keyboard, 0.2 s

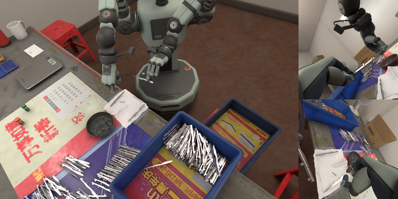R -198 558 492, 7 99 15, -26 16 -95, 2, tips 14 29 90, 15 50 92, 6 36 62, -9 34 56. L -64 532 498, -39 63 -68, 19 77 61, 0, tips 13 -33 105, 14 -45 106, 5 -38 52, -9 -36 47. Camera 1348, -9 80 60, 99 12 0

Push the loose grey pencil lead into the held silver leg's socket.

R> a10 f23 w1 k3 q2 j1 index 0 0 -1 ring 0 0 -1 L> r1 s2 k1 e2 l3
